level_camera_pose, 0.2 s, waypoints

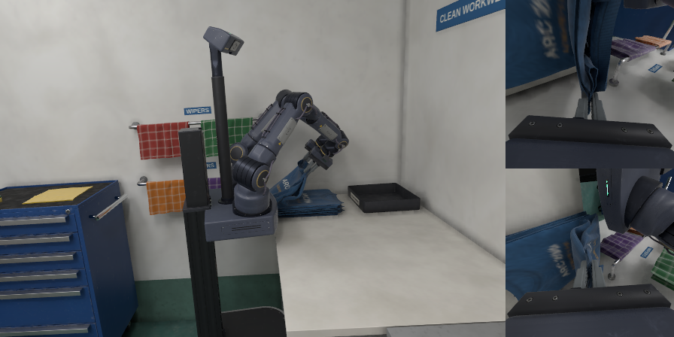R 242 392 1596, -62 71 35, -75 -66 1, 8. L 254 385 1798, -62 70 36, -75 -66 1, 6. Base. Camera 1420, -1 22 98, 100 7 0
R560598649438571535425434501008 L564596700438570536425434501006 B500500500

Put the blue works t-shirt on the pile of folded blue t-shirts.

R569605649436568535428431501005 L572603699436568535427431501004
